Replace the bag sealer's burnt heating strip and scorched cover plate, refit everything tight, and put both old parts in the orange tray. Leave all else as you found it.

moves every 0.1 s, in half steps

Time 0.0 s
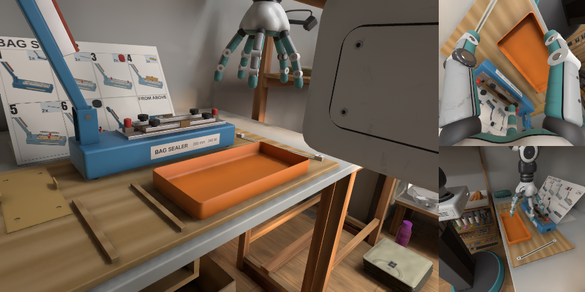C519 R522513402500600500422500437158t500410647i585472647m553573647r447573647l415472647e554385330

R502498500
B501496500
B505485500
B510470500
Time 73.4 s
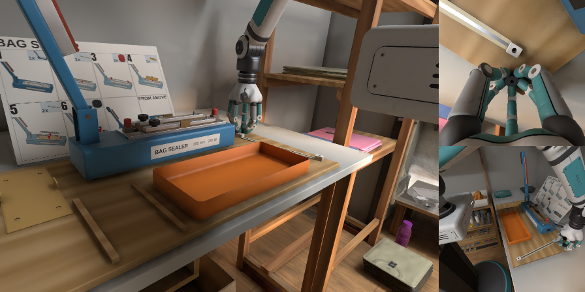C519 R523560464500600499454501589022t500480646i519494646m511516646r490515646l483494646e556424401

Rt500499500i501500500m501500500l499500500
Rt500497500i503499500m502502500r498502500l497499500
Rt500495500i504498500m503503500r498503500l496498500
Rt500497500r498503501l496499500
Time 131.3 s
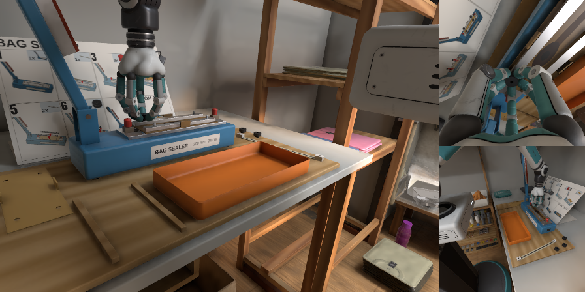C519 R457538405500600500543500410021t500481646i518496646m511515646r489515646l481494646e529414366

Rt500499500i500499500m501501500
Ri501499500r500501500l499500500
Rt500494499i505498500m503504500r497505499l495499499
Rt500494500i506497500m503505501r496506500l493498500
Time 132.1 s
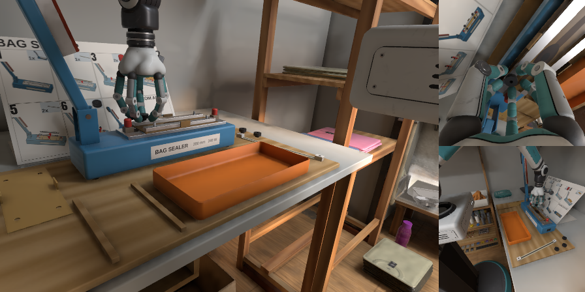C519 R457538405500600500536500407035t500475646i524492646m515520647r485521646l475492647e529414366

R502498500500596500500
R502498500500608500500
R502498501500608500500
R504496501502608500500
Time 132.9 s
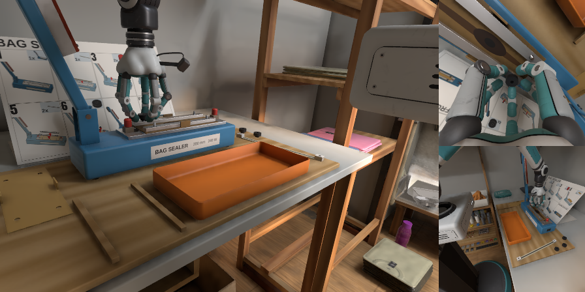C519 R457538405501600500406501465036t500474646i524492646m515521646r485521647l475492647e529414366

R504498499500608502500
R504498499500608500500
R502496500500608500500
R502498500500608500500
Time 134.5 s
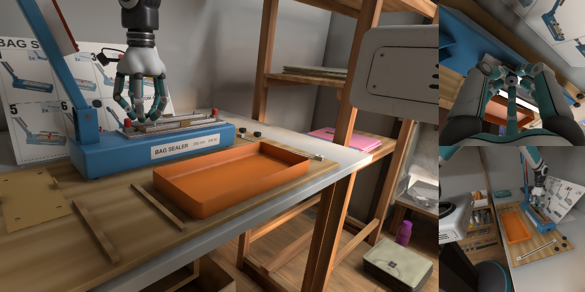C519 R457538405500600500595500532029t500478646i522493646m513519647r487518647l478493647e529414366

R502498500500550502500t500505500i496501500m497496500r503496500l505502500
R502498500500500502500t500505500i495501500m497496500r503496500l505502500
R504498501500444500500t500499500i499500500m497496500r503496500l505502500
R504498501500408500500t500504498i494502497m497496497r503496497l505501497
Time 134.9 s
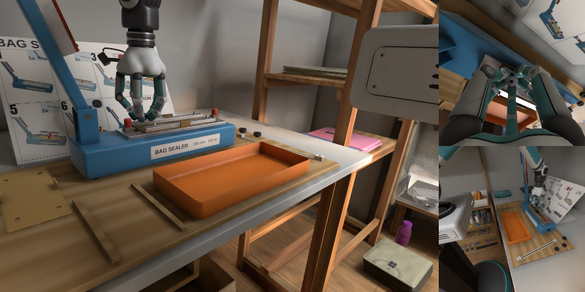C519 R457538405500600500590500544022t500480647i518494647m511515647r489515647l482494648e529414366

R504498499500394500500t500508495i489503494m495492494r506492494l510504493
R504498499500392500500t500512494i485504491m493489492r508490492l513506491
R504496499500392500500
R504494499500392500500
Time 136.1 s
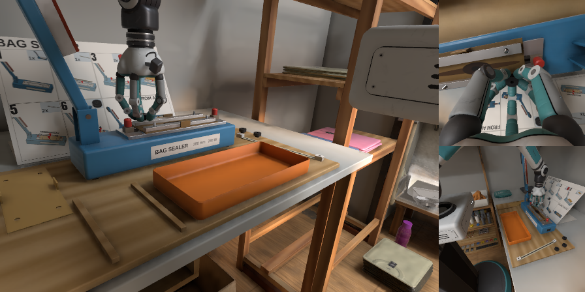C519 R457538405500600500404500529019t500483646i517496646m510515646r490514646l483495645e529414366

R504494501500392500500
R504494501500392500500
R504496501500392500500
R504494499500392500500
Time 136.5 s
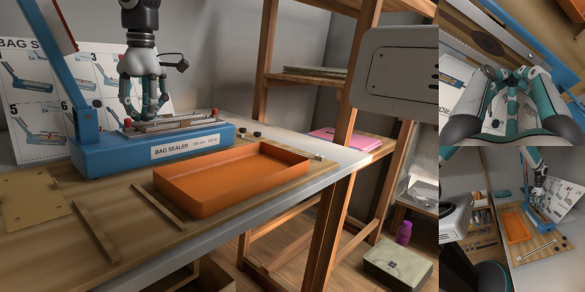C519 R457538405500600500412500452019t500483646i516496645m510515646r490514645l483495646e529414366

R504494499500392500500
R504496499500392500500
R504496499500392500500
R504494499500392500500
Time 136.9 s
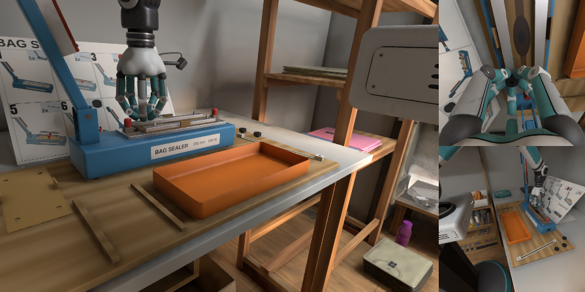C519 R457538405500600500473500404019t500483646i516496645m510515646r489514645l483495646e529414366

R504494499500392500500t500506497i491500496m496492496r505493496l508503496
R504496499500390500500t500502499i498500499m499498499r501498499l502501499
R504496499500402502500t500499500i501500500m500501500r500501500l499500500
R504496501500440502500m501501500r500501500
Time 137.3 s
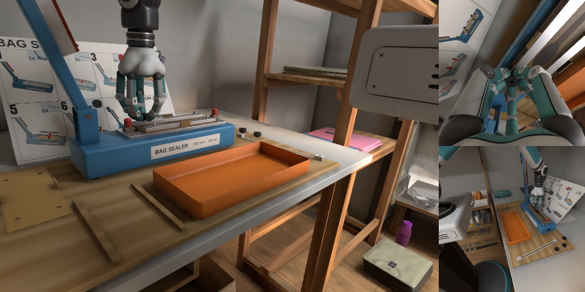C519 R457538405500600500544500410022t500481646i518496646m510516646r488515646l481493647e529413365

R504496501500490500500r500501500
R502496500500546500500t500499499i501499499m501501499r500501499l500501499
R502498500500588500500t500496499i503499500m503503500r498503499l497500499
R504498499500606500500t500493500i506498501m504505501r496505500l494498500
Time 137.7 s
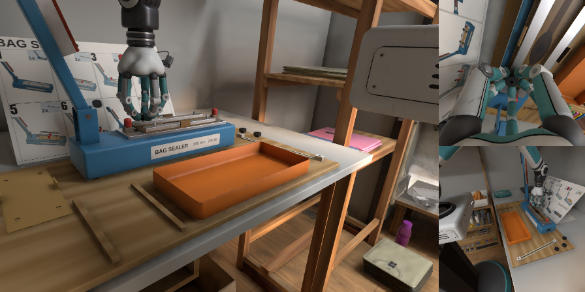C519 R457538405500600500505500400026t500479646i519495645m512517645r488517645l480494646e529413365

R502498500500608500500i506497501l495498501
R502496500500608500500r498503501
R502498500500608500500
R504498499500608500500
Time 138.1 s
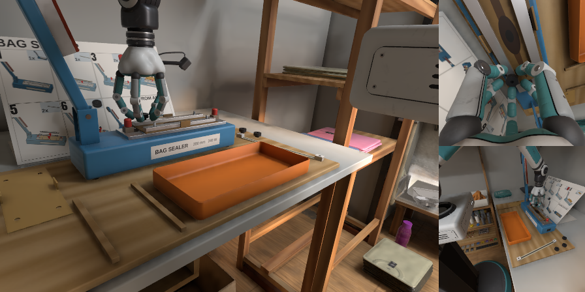C519 R457538405500600500432500426036t500474646i524492646m515521647r485521646l476492647e529414365

R504498499500608500500
R502496500500608500500
R502498500500608500500
R502498500500608500500
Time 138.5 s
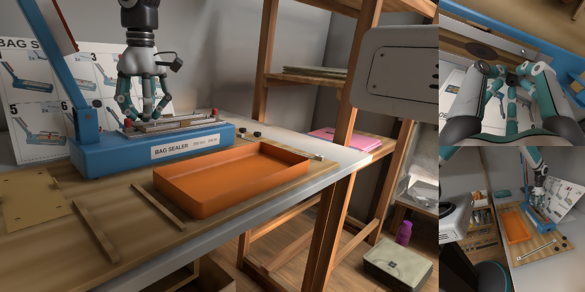C519 R457538405501600500400501497036t500474646i524492646m515521647r485521646l476492647e529414366

R504498501500608500500
R504498501500608500500
R504498499500606500500
R502496500500606500500
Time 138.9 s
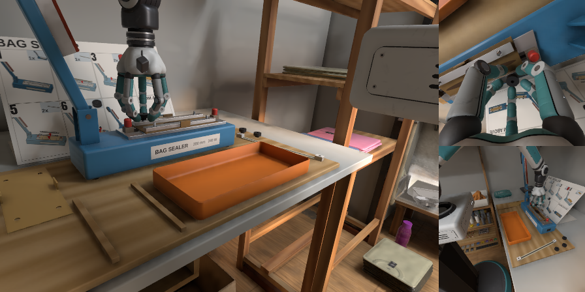C519 R457538405501600499428501569036t500474646i524492646m515521647r485521646l476492647e529414366

R502496500500608500500
R502498500502608500500
R504498499502608500500
R504498499500608502500
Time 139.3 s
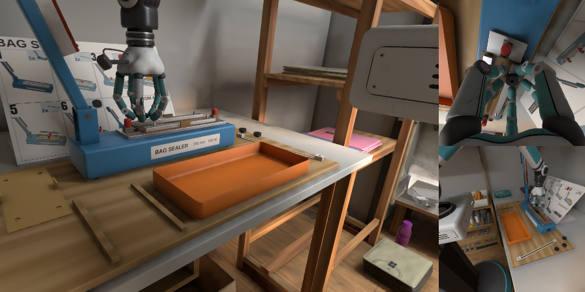C519 R457538405501600500499500600036t500474646i524492646m515521647r485521646l476492647e529414366

R502498500500608502500
R502498500500608500500
R502498500500608500500
R504498501500608500500
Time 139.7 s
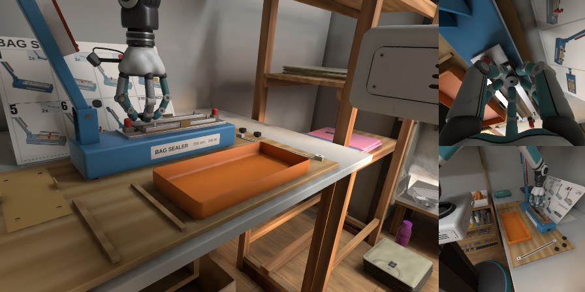C519 R457538405500600500571500571036t500474646i524492646m515521647r485521646l476492647e529414366

R504496501500608500500
R504496499500608500500t500501500i499500500m499499500l502500500
R502498500502608500500t500504500i496501500m497496500r502497500l505501500
R502498500502604500500t500507500r504494500l505502500
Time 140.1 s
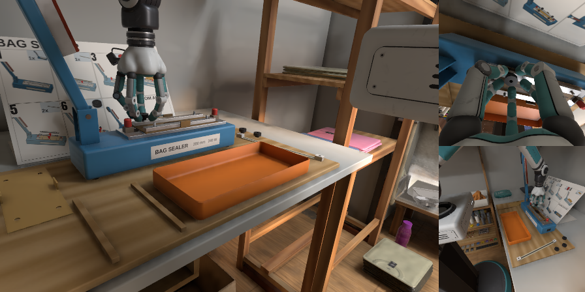C519 R457538405500600500600500499032t500476646i523493646m514519647r485520646l478493647e529414366

R502498500500572502500t500504500i496501500m497496500r506492500l505502500
R504498499500530502500t500504500i496502500m497496500r503496500l505502500
R504498499500506500500t500504500i496502500m497496500r503496500l505501500
Ri496502500r500501500l501500499
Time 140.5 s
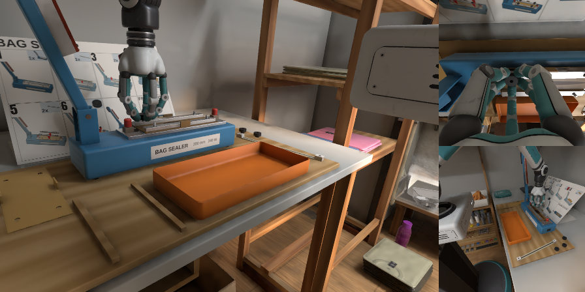C519 R457538405500600500597500476021t500481647i519494647m511515647r489515647l482494648e529413365

R502498500500496500500t500502499i497501498m498497498r503496498l505502497
R504498499500464500500t500504497i493502495m495493495r506492495l510503494
R504498499500422500500t500506496i491502495m494491494r507489494l512504494
R502498500500400500500i491502495r507491494
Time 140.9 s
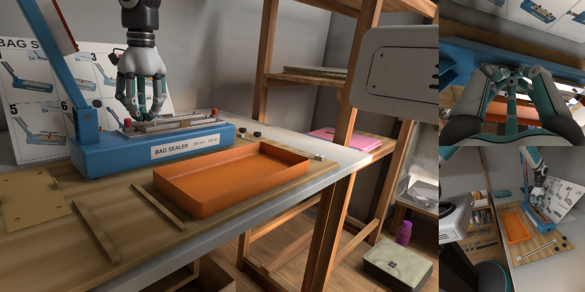C519 R457538405500600500599500513019t500482646i518495646m510514646r490513646l483494646e529414365

R502496500500394500500t500507496i490502494m494492494r507491493l512505493
R502496500500392500500t500508495i488503493m493490493r508489492l514505492
R502496500500392500500t500509495i487503493m492490493r509489492
R504496499498394500500
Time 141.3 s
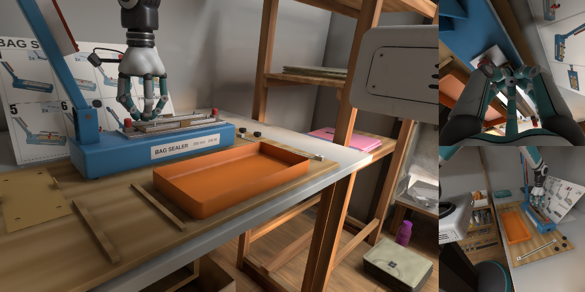C519 R457538405500600500560500580018t500482645i517495645m510513646r490513646l483495646e529414365

R504496499498394500500
R504496499500392500500
R504496499500392502500
R504496499498394500500
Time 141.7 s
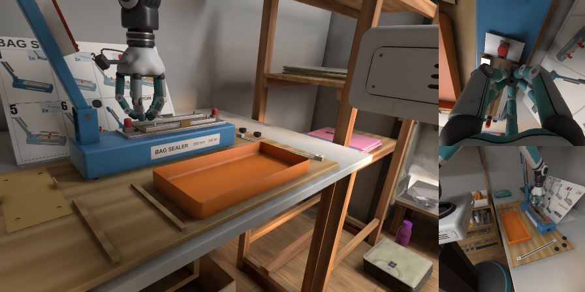C519 R457538405500600500486500599018t500482645i517495645m510513646r490513646l483495646e529414366

R504496499500394500500
R504496499500392500500
R504496499500392500500i487501494l514504493
R504496499500394500500
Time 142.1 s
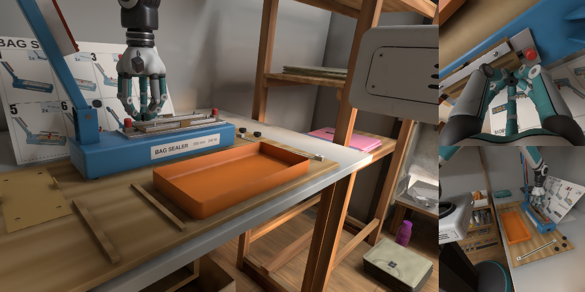C519 R457538405500600500420500560018t500482645i517495645m510513646r490513646l483495646e529414366

R506496499500394500500
R506496499500392500500
R506496499500392498500
R506496499500394498500
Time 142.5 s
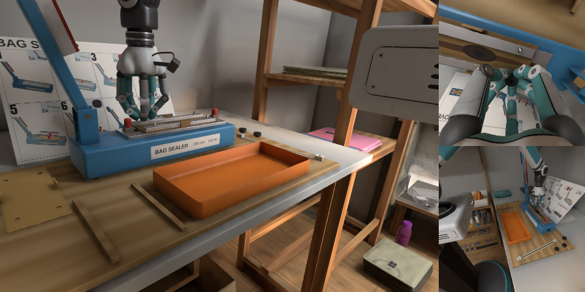C519 R457538405500600500401500485018t500482645i517495646m510513646r490513646l483495646e529414365

R506496501500394500500
R506496501500392500500
R506496501500392500500m491491493l514503492
R504496501500394500500
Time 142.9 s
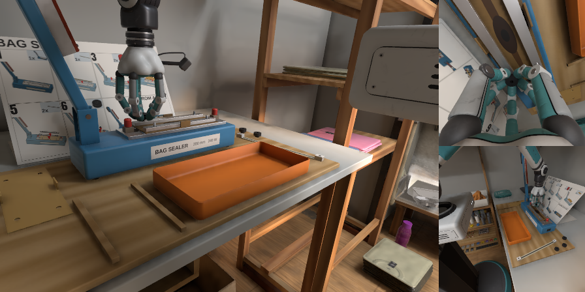C519 R457538404500600500441500419018t500482645i517495646m510514646r490513646l483495646e529413365

R504496501500394500500
R504496501500392500500
R504496501500392500500
R504498501500394500500
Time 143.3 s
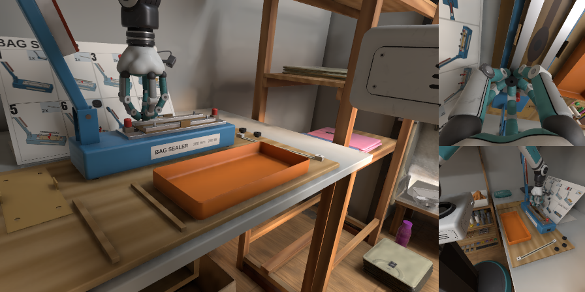C519 R457538404500600500516500401018t500482645i517495646m510514646r490513646l483495646e529413365

R504498501500394500500
R504498501500394500500
R502498501500412500500
R502498501500454500500
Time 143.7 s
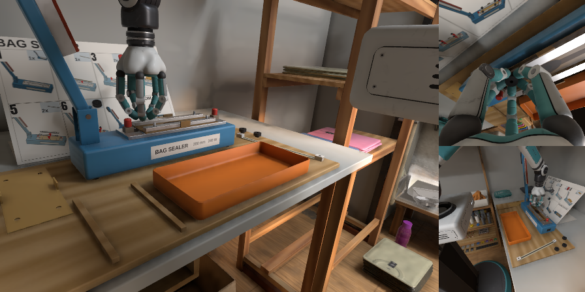C519 R457538405500600500574500433018t500482645i517495645m510514645r490513646l483495646e529414365

hold
hold
R504488501
R505478503500506502500
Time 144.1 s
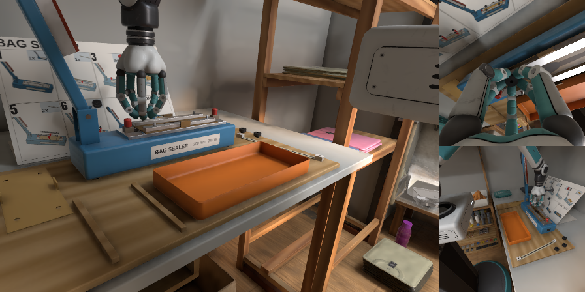C519 R457536405500600500575500434018t500482645i517495646m510514645r490513646l483495646e529413365

R515468511500522500500
R528466522500540500500t500505497i492500496m495495497r506492495l511501495
R544472539500560500500
R561480555500578500500t500506497i491500495m494495496l511501494
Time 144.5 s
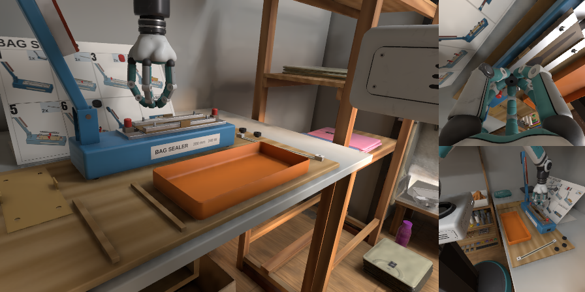C519 R464531411500600500548500412019t500481645i517494646m510513646r490513646l483494647e534409366

R577494570500588500500t500508496i489501494m493493495r507491494l512503493
R584502576500594500500t500509495i487502493m492492494r508490493l514503492
R589508577500596498500r509489492
R587508578501594498500t500509495l515503492
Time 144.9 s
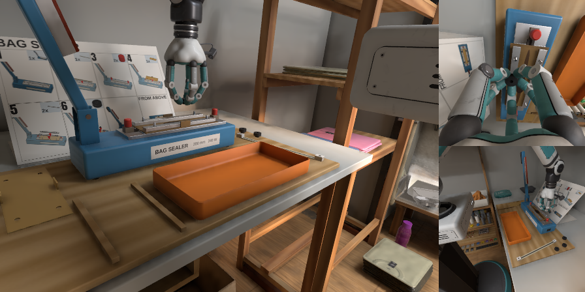C519 R481532428500600500481500402018t500482645i517494645m510513645r490513645l483494646e541407374

R587508580502594500500
R587508580502596500500
R589508577500596500500
R587508578500594500500
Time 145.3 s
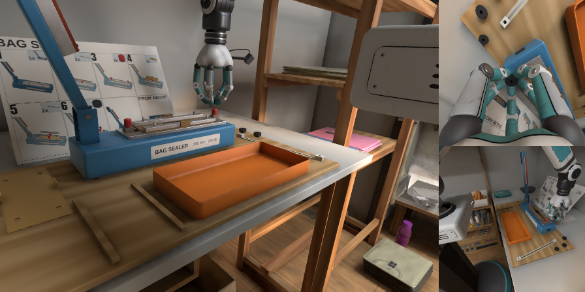C519 R499534445500600500422500438018t500482645i517494645m510513645r490513645l483494646e549407382

R587508580500594500500
R587506580501596498500
R589506579501596498500
R587508578502594500500
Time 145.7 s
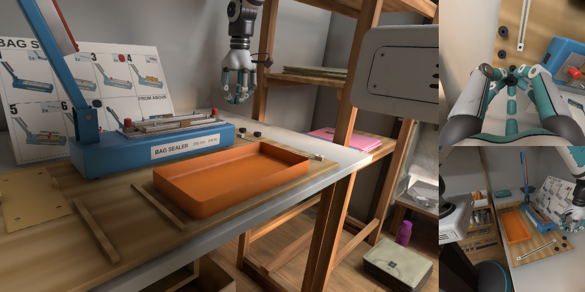C519 R517536462501600500400501504018t500482645i517494645m510513645r490513645l483494646e556411391

R582514573500594500500
R574524566500596500500
R558542554502596500500
R542562537502592500500
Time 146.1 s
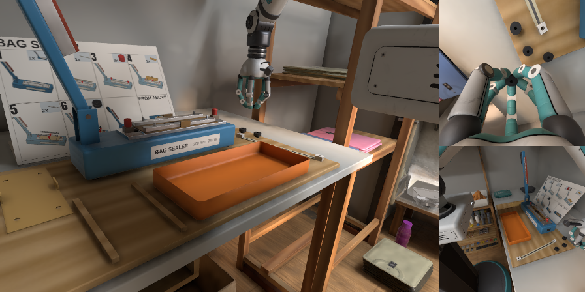C519 R531543476500600499426500567018t500482645i517494645m510513645r490513645l483494646e562418400

R523576517502580500500
R510580506502564500500
R504570499502542500500
R501552498500524500500
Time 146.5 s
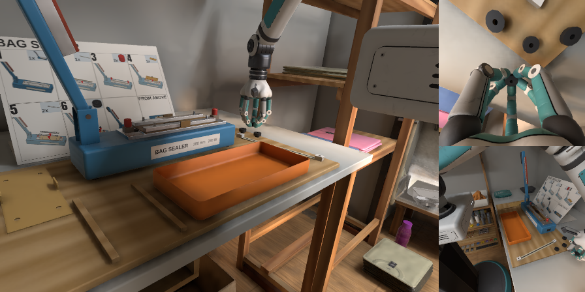C519 R533559477500600500460501591018t500482645i517494645m510513645r490513645l483494646e562428406

R501532498500512500500t500508496i489500495m494494496r507492494l512502494
R500516500t500505498i493500497m497497498r505495497l508501496
Rt500502499i498500499m499499499r502498499l503501499
Rt500500499i500501500m500501500r499500500l499500500
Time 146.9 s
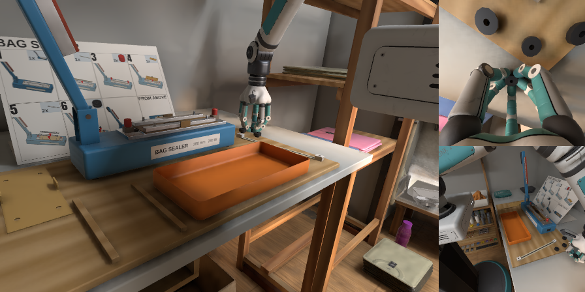C519 R533563478500600499463501593020t500481646i518494646m511514646r490513646l483494647e561432407

R501498498t500499500i501500500
Rm500501500r499500500
Rt500499500i501499500r500501500l500499500
Rt500497499i503499499m502502499r499502499l497499499
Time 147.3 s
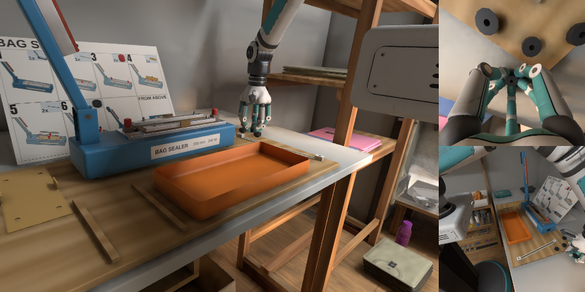C519 R533563477500600500463501593022t500479646i519494646m511515646r489514646l481494647e561432407

Rt500496499i504498499m502503499r498504499l496498499
Rt500497500m502503500r498503500l496498500
Rt500498501i503499501m503504501r497505501l496499501
Rt500499501m502504501
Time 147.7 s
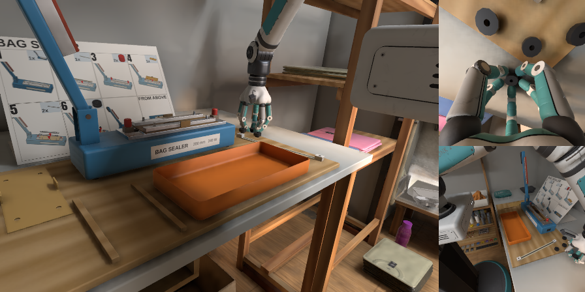C519 R533563477500600499463501593031t500476646i523492645m514518646r486518646l477492646e561432407

Rt500499501m502503501r498503501
Rt500499501i501500501
Rl499500500
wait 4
R500498498
hold
hold
hold
R501490498
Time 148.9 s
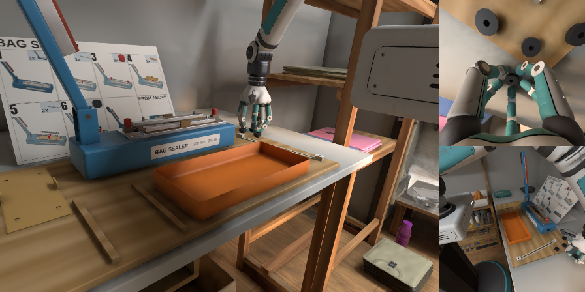C519 R533563477500600499463501593035t500474647i524492646m515520646r485520647l476492647e561432407

R501480496
R496460493502498501500
R490442486
R481426472500496500500
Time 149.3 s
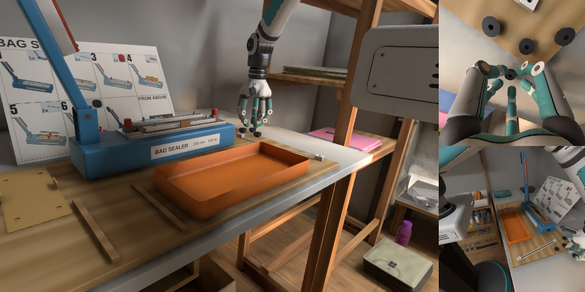C519 R532555476500600501462499592035t500474647i524492647m515520646r485520647l476492647e562425404

R472418460498494500500
R462414447500492500500
R459416440500492500500
R459426442498492500500
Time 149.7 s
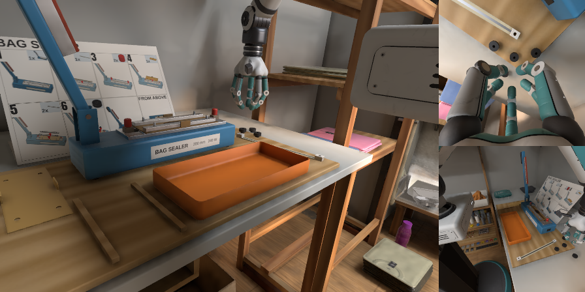C519 R524538466500600501457499590035t500474647i524492647m515520646r485520647l476492647e560411394

R466438453498494500500
R475454467498494499500
R487470479
R493486489500498500500
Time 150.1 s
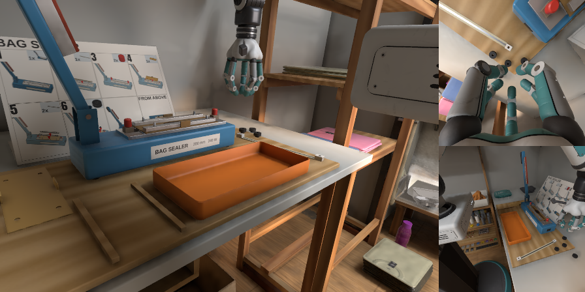C519 R518527458500600500453500588035t500474647i524492647m515520646r485520647l476492647e560405387

hold
hold
hold
hold
Rt500499500i501499500m501501500r499501500l499500500
